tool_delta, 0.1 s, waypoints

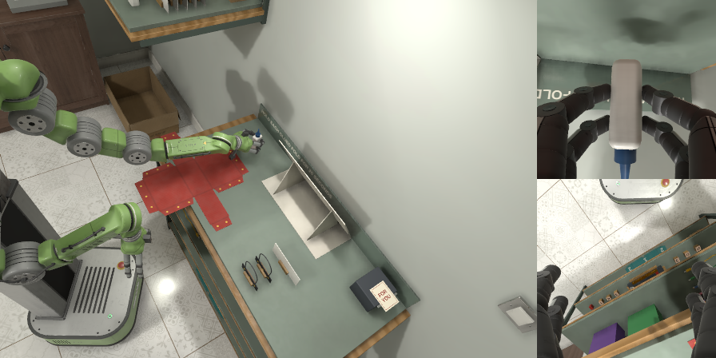R -262 1160 469, 1 100 0, -2 0 100, 126, tips 18 -74 147, 18 74 147, -18 74 147, -18 -74 147. L 125 1188 1041, 60 54 59, -70 1 71, 25, tips 18 20 146, 18 -21 146, -18 -20 146, -18 21 146. Base. Camera 2108, 12 81 57, 99 -15 0

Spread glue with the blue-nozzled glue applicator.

R488499505500501500500 L503491512500501501486t500488495i500519493m500518493r500482493 B501500500
